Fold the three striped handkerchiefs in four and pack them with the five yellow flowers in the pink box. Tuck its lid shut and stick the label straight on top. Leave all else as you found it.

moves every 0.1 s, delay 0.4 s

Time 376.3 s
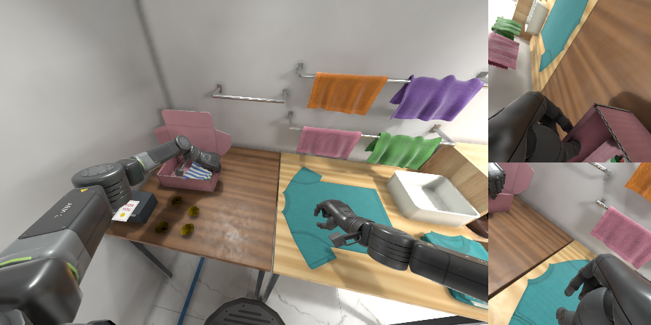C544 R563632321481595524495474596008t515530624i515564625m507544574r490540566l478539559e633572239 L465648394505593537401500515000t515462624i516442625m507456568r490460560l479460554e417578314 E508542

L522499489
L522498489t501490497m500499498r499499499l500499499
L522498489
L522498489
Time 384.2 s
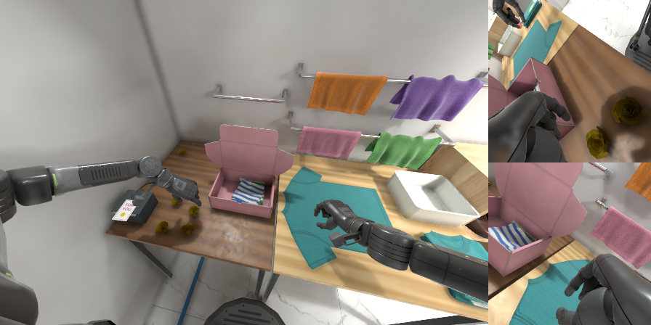C543 R563632321481595525495474596008t515530624i515564625m507544574r490540566l478539559e634572239 L445646348497597522403492522044t515494625i515413625m506457574r490460566l478461559e381560292 E508542

hold
L500499499
L500500499
L500503499
L500507500
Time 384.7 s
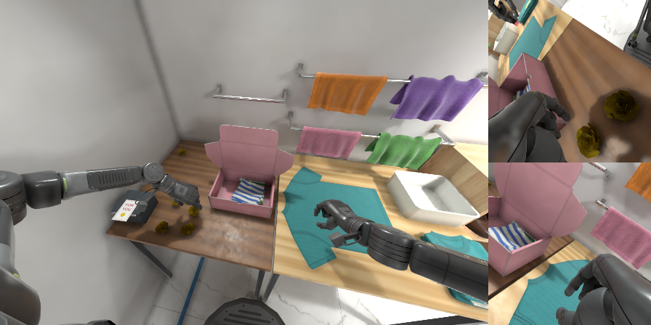C543 R563632321481595525495474596008t515530624i515564625m507544574r490540566l478539559e634572239 L445652348496597522403492522044t515494625i515413625m506457574r490460566l478461559e383563294 E508542

L500511500500499500500
L500515500
L500517500
L500517500
L500514500
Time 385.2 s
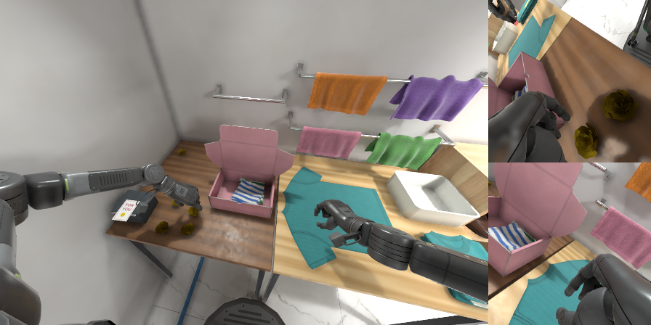C543 R563632321481595525495474596008t515530624i515564625m507544574r490540566l478539559e634572239 L445654348496597522403492522044t515494625i515413625m506457574r490460566l478461559e383564294 E508542

L500510500
L500505500
hold
hold
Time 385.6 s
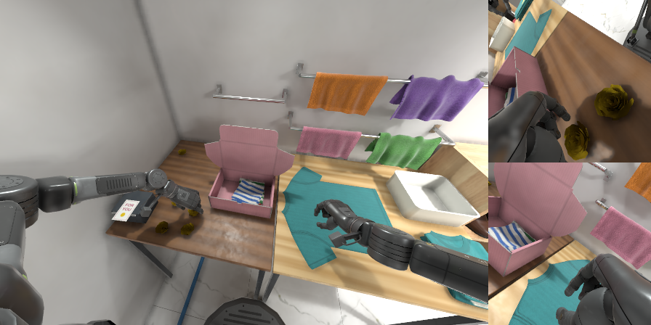C543 R563632321481595525495474596008t515530624i515564625m507544574r490540566l478539559e634572239 L445660348496598522403492521044t515494625i515413625m506457574r490460566l478461559e385567295 E508542

L501499500500500501500
hold
hold
hold
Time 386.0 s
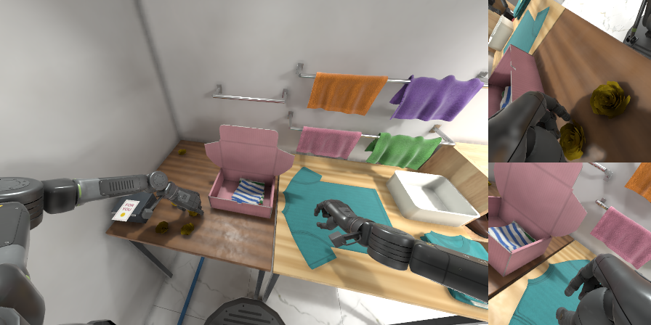C543 R563632321481595525495474596008t515530624i515564625m507544574r490540566l478539559e634572239 L445663348496597522403492521044t515494625i515413625m506457574r490460566l478461559e386569295 E508542

Lt500496500i500505500
hold
Li500505500
Lt500497500i500505500
Li500505500
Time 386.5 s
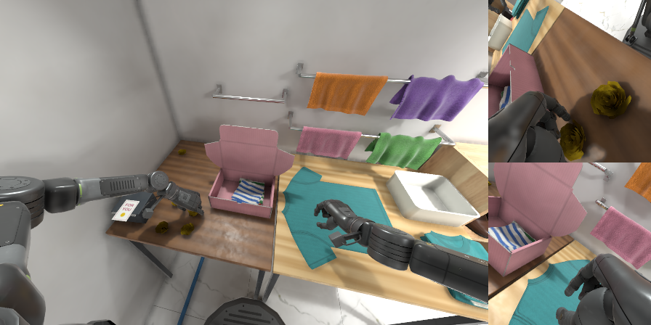C543 R563632321481595525495474596008t515530624i515564625m507544574r490540566l478539559e634572239 L445663348495597522403491521044t515494625i515413625m506457574r490460566l478461559e386569296 E508542

Lt500497500i500505500
Lt500497500i500505500
Lt500496500i500505500
Lt500496500i500505500
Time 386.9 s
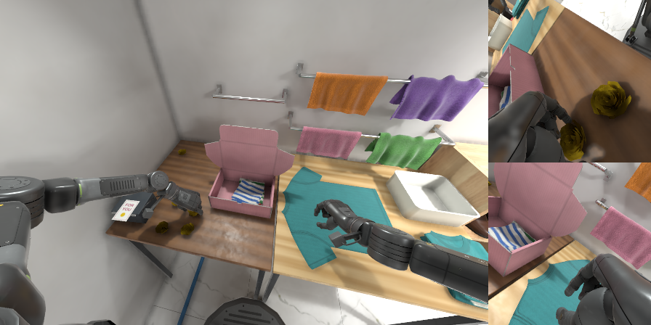C543 R563632321481595525495474596008t515530624i515564625m507544574r490540566l478539559e634572239 L445663348495597522403491521036t515490625i516420625m506457574r490460566l478461559e386569296 E508542

Lt500498500i500502500
Lt500496499i500504499m500500498r500499498l501500498
Lt500495499i500505499m500500497r500500497
Lt501494499m500500497r500500497l501500497
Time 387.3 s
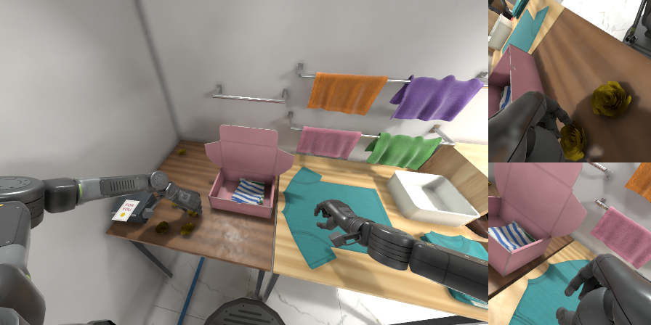C543 R563632321481595525495474596008t515530624i515564625m507544574r490540566l478539559e634572239 L445663348495597522403491521031t515487625i515425626m506457574r490460566l478461559e386569296 E508542

Lt500496500i500504500m500500497r500500497
Lm500500497l500499498
Lt500496500i500504500r500499498
Lt500495500i500505499
hold
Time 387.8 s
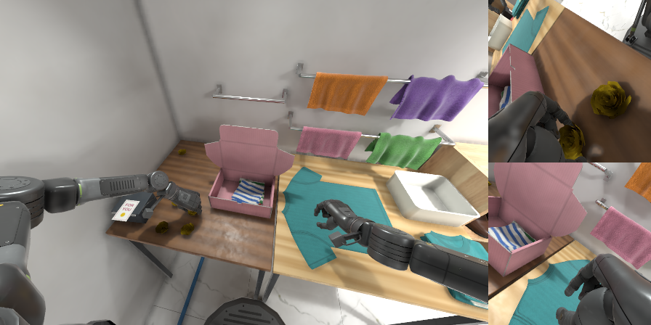C543 R563632321481595525495474596008t515530624i515564625m507544574r490540566l478539559e634572239 L445663348495597522403491521028t515485624i515428625m506457571r490460563l479461557e386569296 E508542

hold
hold
L500500500
hold
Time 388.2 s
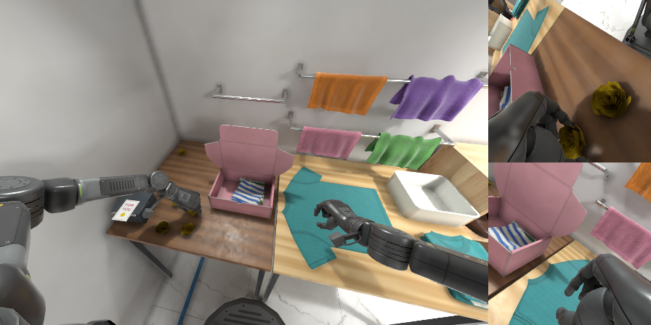C543 R563632321481595525495474596008t515530624i515564625m507544574r490540566l478539559e634572239 L445662348495597522403491521027t515485624i515428625m506457569r490459561l479460555e386569296 E508542

hold
L500491500
L500481500e496488499
L501469500500500499500e492483495
L502463499t500497500i500503500e492481495
L502461500t500497500
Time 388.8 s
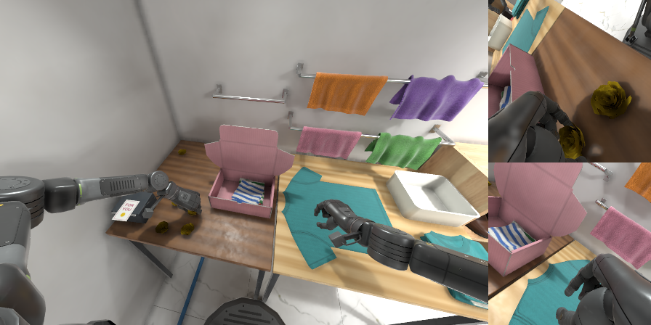C543 R563632321481595525495474596008t515530624i515564625m507544574r490540566l478539559e634572239 L445662348495597522403491521027t515485625i515429625m506457569r490459561l479460555e386569296 E508542

L502468501t500496500i500502501m500500506r500501505l500501504
L501483500500500500500t500495500i500502501
Lt500495500i500503500
Lt500495500i500505500
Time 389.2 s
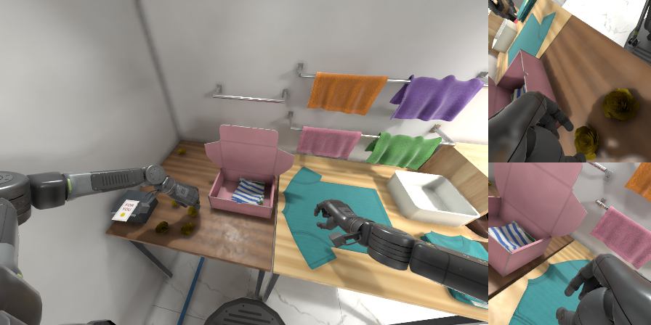C543 R563632321481595525495474596008t515530624i515564625m507544574r490540566l478539559e634572239 L445652348496597522403491521020t515480624i515433625m506457568r490459561l479460555e383563294 E508542

Lt500495500i500505500
Lt499496500i500505500
Lt500496500i501506500
Lt500496500i501505500
